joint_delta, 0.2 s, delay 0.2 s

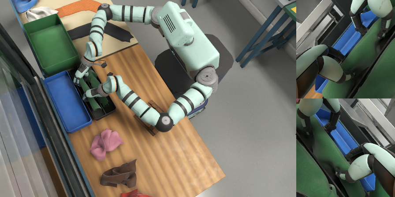R joints 95 60 -58 100 77 -73 69, 689 -115 844, 17 10 -98, 94 29 19, 19, tips 15 25 104, 17 58 106, 4 54 104. L joints 103 41 -63 91 71 -82 85, 686 -10 843, 17 -10 -98, -95 25 -19, 16, tips 15 -27 103, 17 -58 105, 3 -54 104. Torso joints 72. Base. Camera 741 506 1938, -27 -31 -91, -87 49 8

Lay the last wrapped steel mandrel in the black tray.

R484505501519474512510485t500519493i500484495m500496498 L488502496517478504510485t500483494i500512497m500504499
